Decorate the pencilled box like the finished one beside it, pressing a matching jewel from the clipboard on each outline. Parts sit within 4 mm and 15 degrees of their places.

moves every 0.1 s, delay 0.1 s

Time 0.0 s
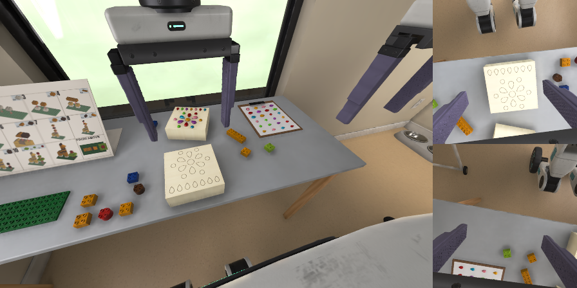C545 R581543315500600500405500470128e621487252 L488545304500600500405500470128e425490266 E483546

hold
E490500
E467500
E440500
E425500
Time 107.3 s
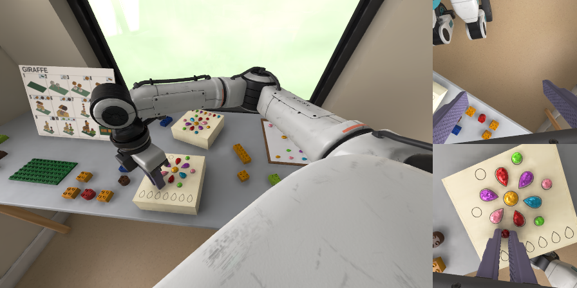C546 R457599304500600500582501442013e525540335 L402544239500600500421500439128e386508173 E463546

R500503500499500500507
hold
hold
R500498500
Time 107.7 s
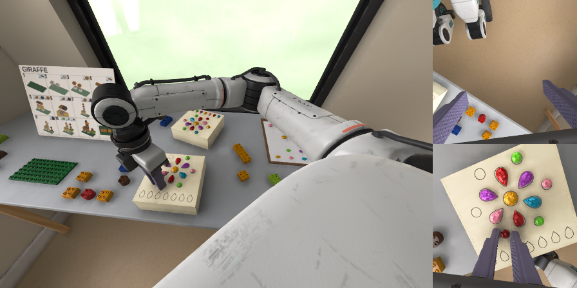C546 R457599304500600500582500442020e525540335 L402544239500600500421500439128e386508173 E463546

R500491500
R507482503
R522475508
R538477514500501500503
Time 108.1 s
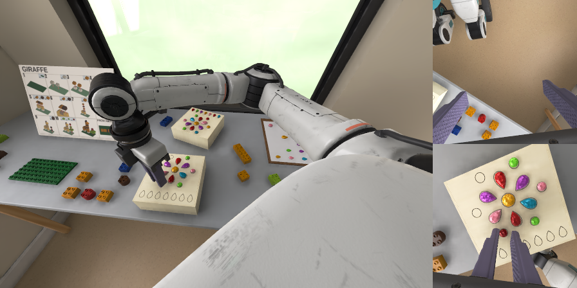C546 R460594304500600500582500442020e526538335 L402544239500600500421500439128e386508173 E463546

R550484519500503500500
R556492521500506499500e559496509
R559496522500510499500e563497503
R559498522500512499500e566499497
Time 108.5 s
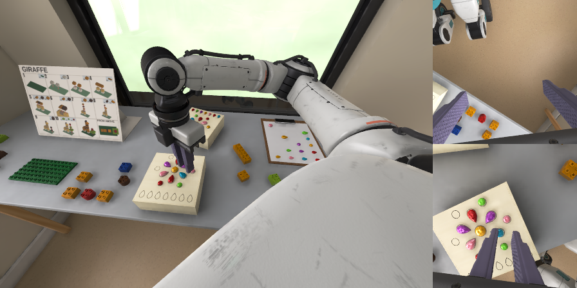C546 R482588313499600500578501437023e547535340 L402544239500600500421500439128e386508173 E463546

R559500522500513499500
R559502522499513499500
R559503522499513499500
R559503522500514499500
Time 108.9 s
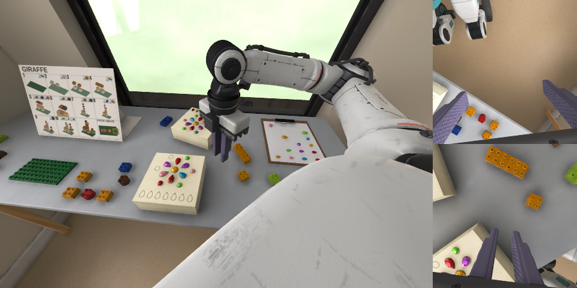C546 R507588323499600500564501423023e577536336 L402544239500600500421500439128e386508173 E463546

R559504522500514499500
R558505522500513499500
R558506522500513499500
R558506522500513499500
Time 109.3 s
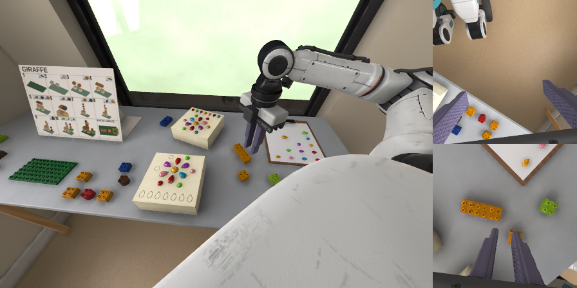C546 R533590332499600500547500412023e603535321 L402544239500600500421500439128e386508173 E463546

R559506522500514499500
R558507522500514499500
R558509522501513499500e521496464
R558510522501513499500e516500469
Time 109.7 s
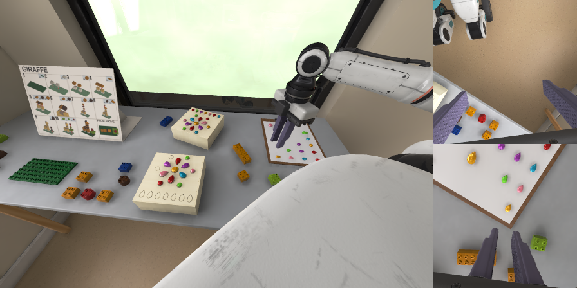C546 R558593342500600499528499404023e619532302 L402544239500600500421500439128e386508173 E463546

R558510522500513500500
R557511522500513500500
R557513521501513499500
R554515520501513499500
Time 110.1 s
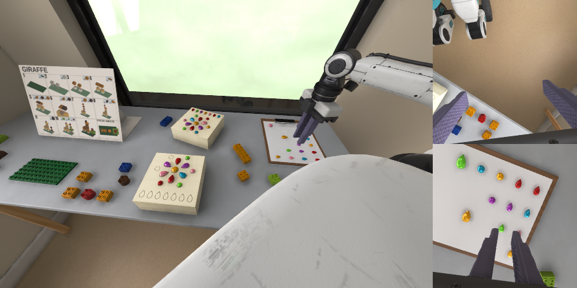C546 R583598352499600499509499400023e624531290 L402544239500600500421500439128e386508173 E463546

R548517519501512499500
R536516515500510499500e500504501
R521514509500506499500e500505501
R509510504501503499500e500501500
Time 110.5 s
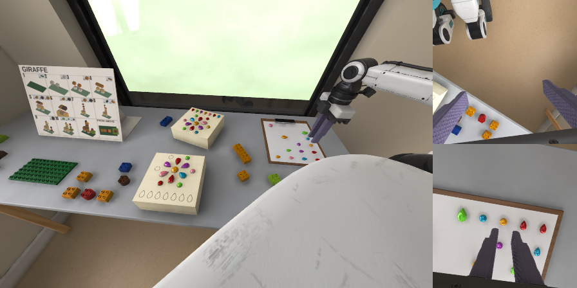C546 R602605359499600499492499400023e625531288 L402544239500600500421500439128e386508173 E463546

hold
hold
R500500500500500500500
R500500500
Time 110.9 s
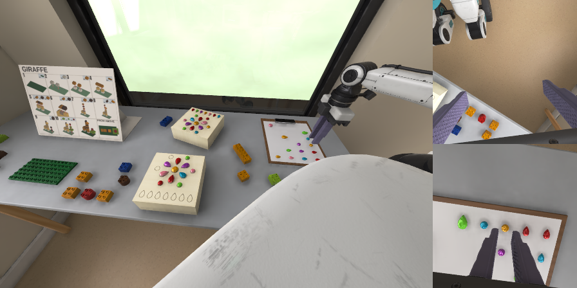C546 R603606360500600500490500400023e625531288 L402544239500600500421500439128e386508173 E463546

hold
R499504500
R500513500
R500518501
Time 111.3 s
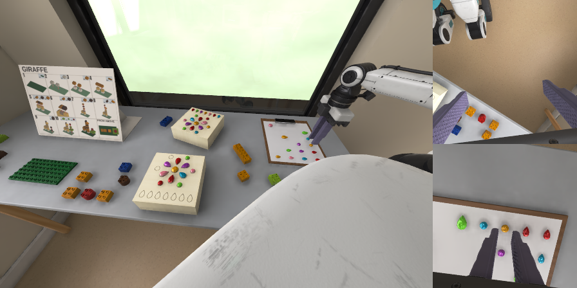C546 R603608360500600500490500400023e625531288 L402544239500600500421500439128e386508173 E463546

R500516501
R500510500
R500505500
hold
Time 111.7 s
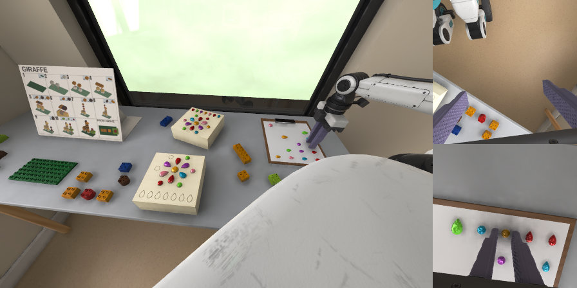C546 R603614360500600500490500400023e625531289 L402544239500600500421500439128e386508173 E463546

hold
R500500500500500500477
hold
hold
hold
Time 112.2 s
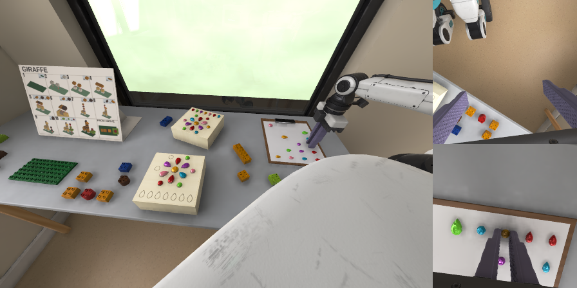C546 R603614360500600500490500400014e625531289 L402544239500600500421500439128e386508173 E463546

hold
hold
R500493500
R497484499
R486474496
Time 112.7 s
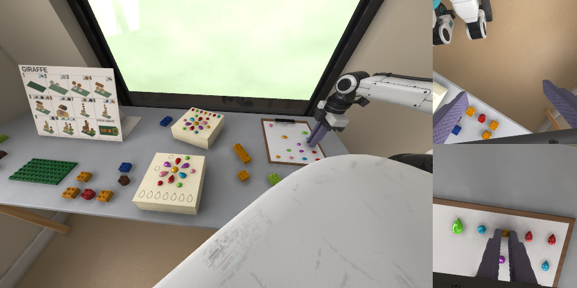C546 R603612360500600500490500400013e625531289 L402544239500600500421500439128e386508173 E463546

R472468492
R457469489
R447475486
R442481485e494505517
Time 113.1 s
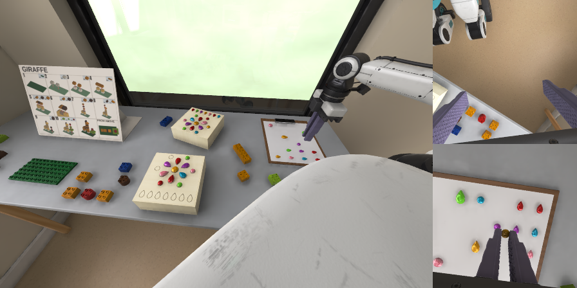C546 R589599356501600501490501400013e625530289 L402544239500600500421500439128e386508173 E463546

R441485484e491506522
R440487484e487505528
R439489483
R439491484
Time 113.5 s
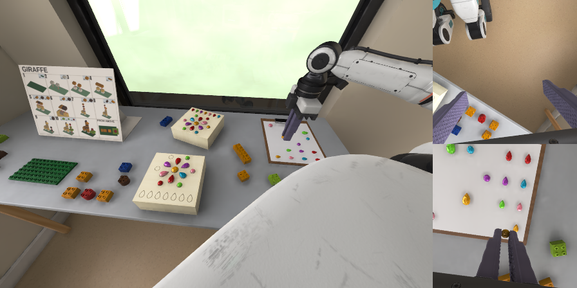C546 R563592349501600501490501400013e621532298 L402544239500600500421500439128e386508173 E463546

R439493484
R439494484
R439494484
R438495484e455503540 Le500500499
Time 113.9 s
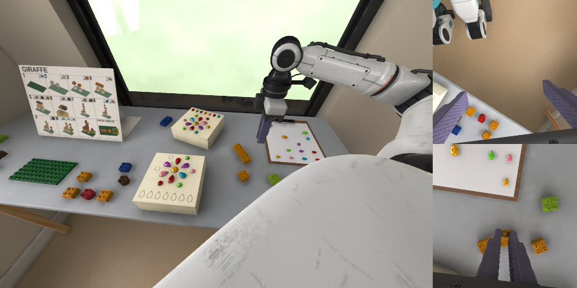C546 R536589341501600500491500400013e608535316 L402544239500600500421500439128e386508173 E463546

R438496484
R439496484
R439497484
R438498484
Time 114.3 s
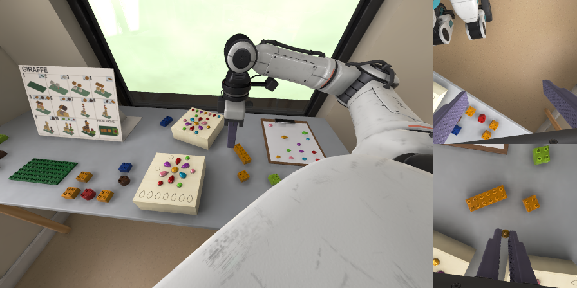C546 R510587334501600500490500400013e586536332 L402544239500600500421500439128e386508173 E463546

R438500484e439497517
R439501484
R438501484
R438503484500499501500
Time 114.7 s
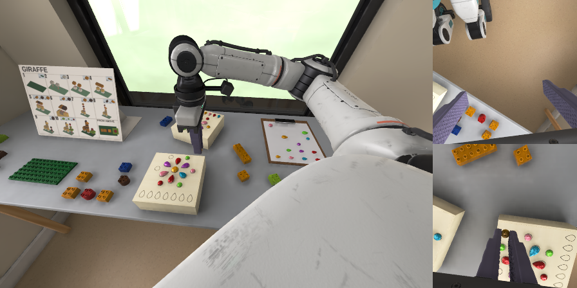C546 R483587327501600500490500400013e558535340 L402544239500600500421500439128e386508173 E463546

R439505484
R444507486
R451509488
R466511492
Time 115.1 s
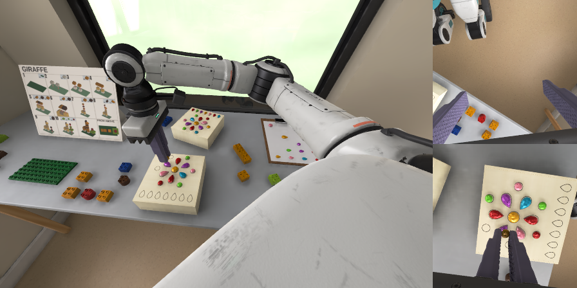C546 R458589320501600500491500400013e531536337 L402544239500600500421500439128e386508173 E463546

R482511496
R493507499
hold
hold
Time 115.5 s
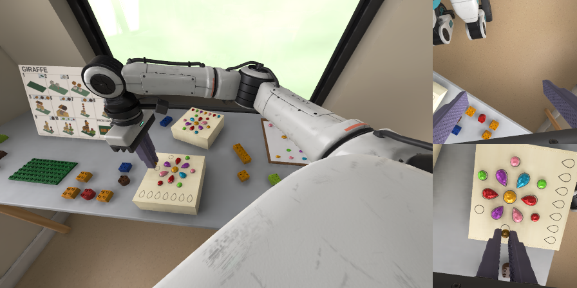C546 R450593318500600500491500400013e522537334 L402544239500600500421500439128e386508173 E463546

hold
R500507501
R500513501e503502501
R501514500e503502501
R500510500e501505500
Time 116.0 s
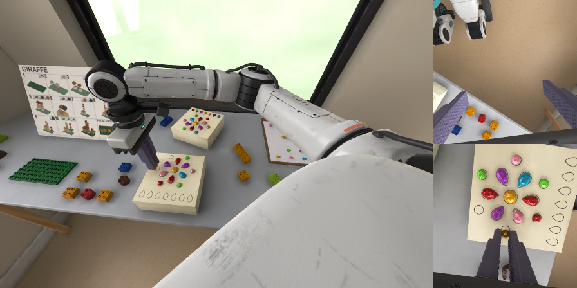C546 R450596318500600500491500400013e523538334 L402544239500600500421500439128e386508173 E463546

R500508500
R500506500
hold
hold
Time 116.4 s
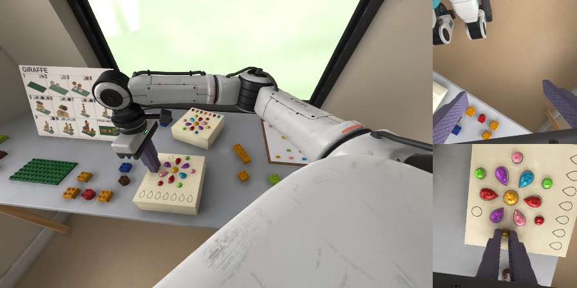C546 R450599318500600500491500400013e523540334 L402544239500600500421500439128e386508173 E463546

hold
R500503500500500500510
R500503500500500500507
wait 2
R500497501
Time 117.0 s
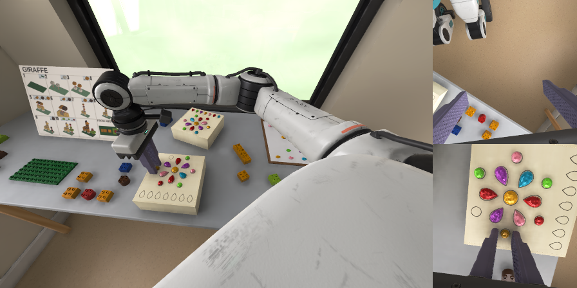C546 R450600318500600500491500400023e523540334 L402544239500600500421500439128e386508173 E463546

R500490501
R509481503
R526476508
R542478514500501500500
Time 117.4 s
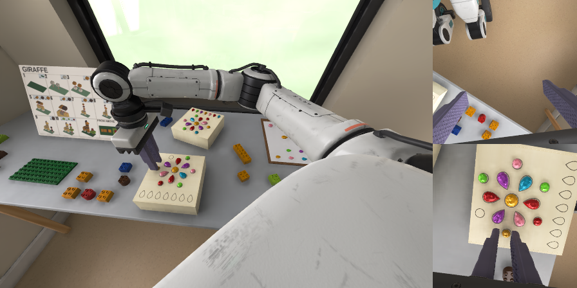C546 R453594319500600500491500400020e525538335 L402544239500600500421500439128e386508173 E463546

R553485518500503500500
R560492520500507500503e560496509
R562496520499510499500
R562498520499512499500
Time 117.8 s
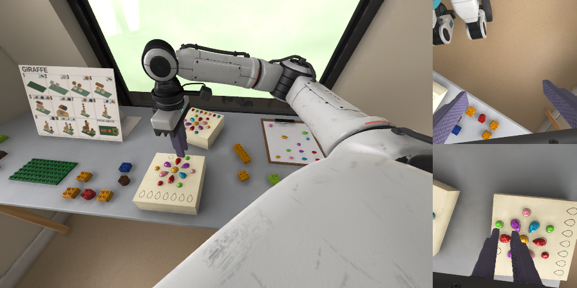C546 R477588327499600500484500401020e546536340 L402544239500600500421500439128e386508173 E463546

R562500520500513499500
R562502521500513499500
R562502521500513499500
R562503520499514499500
